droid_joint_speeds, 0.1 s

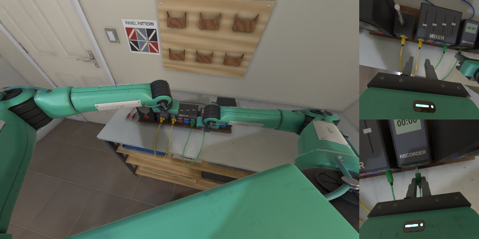R joints 58 59 -77 124 -132 87 90, 507 -289 64, 30 -15 -94, -43 -90 0, 13. L joints 92 12 -95 103 -110 76 69, 556 -90 186, 33 -16 -93, -43 -90 1, 32. Torso joints 644. Base. Camera 131 -24 633, 64 -18 -75, -28 -96 0

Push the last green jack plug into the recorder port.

[0.01, -0.01, 0.02, -0.09, 0.03, -0.04, -0.08, 1.00, 0.00, 0.00, 0.00, -0.02, 0.00, 0.00, -0.01, 0.71, 0.000, 0.000, 0.000, 0.00]
